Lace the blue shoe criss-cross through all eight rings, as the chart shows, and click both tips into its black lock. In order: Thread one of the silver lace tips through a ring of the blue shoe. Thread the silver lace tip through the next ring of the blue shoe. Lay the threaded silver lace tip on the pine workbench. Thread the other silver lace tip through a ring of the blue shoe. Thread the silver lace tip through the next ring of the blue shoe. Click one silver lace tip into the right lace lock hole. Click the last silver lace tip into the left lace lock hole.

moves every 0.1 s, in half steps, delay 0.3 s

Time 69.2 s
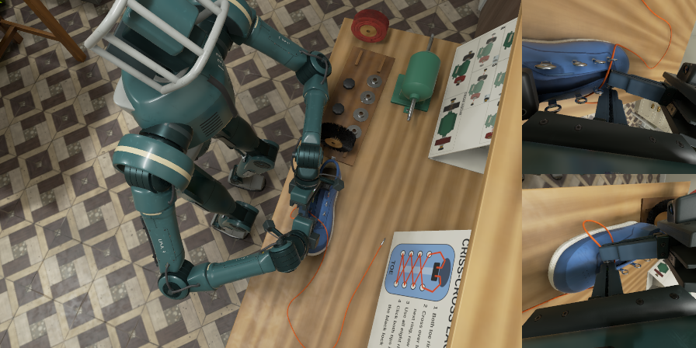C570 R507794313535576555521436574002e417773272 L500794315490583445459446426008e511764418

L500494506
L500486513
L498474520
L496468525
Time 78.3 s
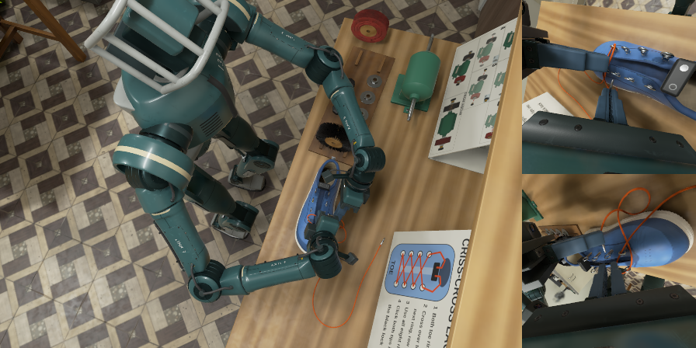C570 R511787316499574567463562431008e439764270 L524791314466580451511556582003e518750412

R498514511 L489498504
R499510509 L486498503
R500506506 L489498504
L489496504
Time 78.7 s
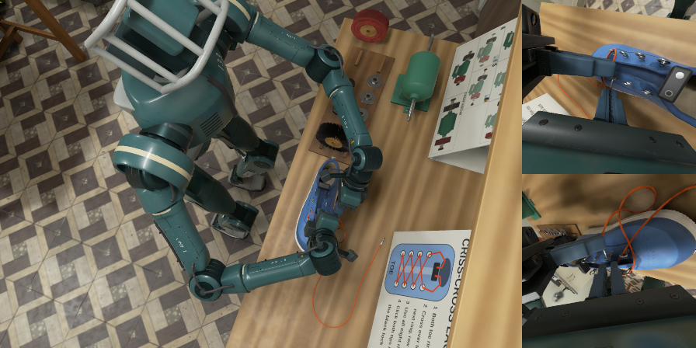C570 R511790318499574567464562431008e439765271 L522791315466580451511556582003e518750414

L491498503
L492498501
hold
L500500500
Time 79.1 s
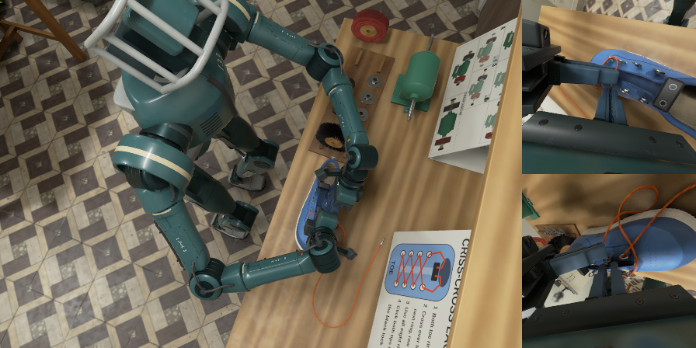C570 R511791319499574567464562431008e439765271 L519791316466580451511556582003e519751415

R500500500500500500492
hold
hold
hold
